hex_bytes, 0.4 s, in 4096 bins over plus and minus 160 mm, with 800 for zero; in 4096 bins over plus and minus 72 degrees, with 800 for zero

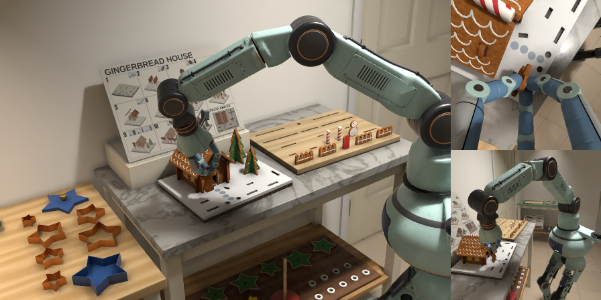R -80 639 1205, 27 92 28, 60 7 -80, 4, tips 0 -13 147, 7 4 145, -7 4 145. Camera 1628, -2 44 90, 100 5 0

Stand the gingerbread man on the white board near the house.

7187DA8C98057FA7FEFFF800800800800800800800800800
